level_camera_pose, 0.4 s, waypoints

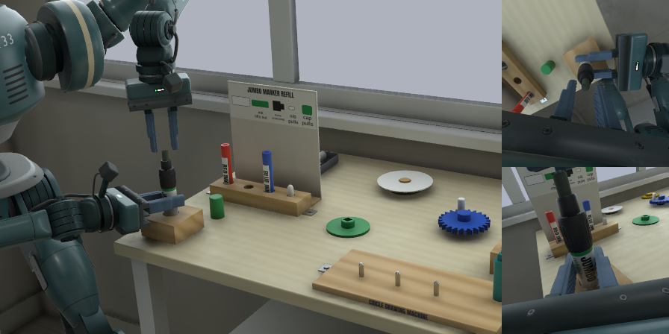R -187 606 1423, 85 9 52, 53 -1 -85, 25. L -193 497 1422, -1 100 0, -98 -1 -21, 26. Base. Camera 1433, -3 36 93, 100 7 0
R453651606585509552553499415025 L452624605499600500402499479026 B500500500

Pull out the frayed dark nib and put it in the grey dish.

R453651606585509552553499415000 L451628605499600500402499478002
